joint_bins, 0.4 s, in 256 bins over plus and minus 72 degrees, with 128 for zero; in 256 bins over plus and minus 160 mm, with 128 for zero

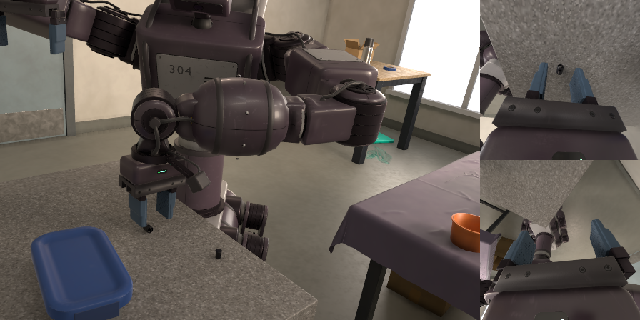R joints 124 92 -72 124 -63 98 -118, 537 -261 278, 0 0 -100, 0 -100 0, 94. L joints 103 41 -72 95 85 -89 -59, 662 0 42, 0 1 -100, 71 -71 -1, 40. Torso joints 137. Camera 1300 146 411, -93 -1 -37, -6 99 11

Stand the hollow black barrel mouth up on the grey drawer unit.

128 128 128 128 128 128 128 255 126 128 127 126 126 130 126 75 128
